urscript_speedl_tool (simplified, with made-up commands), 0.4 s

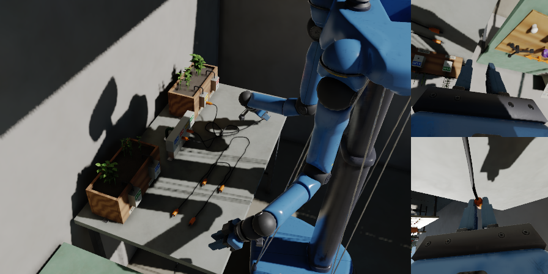R 331 1300 1649, 55 76 33, -52 0 86, 14. L 40 1181 792, -68 71 18, -26 0 -97, 30. Base. Camera 1350, 0 66 75, 100 -1 0

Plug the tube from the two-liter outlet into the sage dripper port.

right: speedl(in_tool([-0.049, 0.040, -0.072, -0.46, -0.06, -0.50]), a=5)
right: rq_move(254)
left: speedl(in_tool([0.000, 0.000, 0.000, 0.00, 0.00, 0.00]), a=5)
left: rq_move(174)
set_base([0.000, 0.000, 0.000])
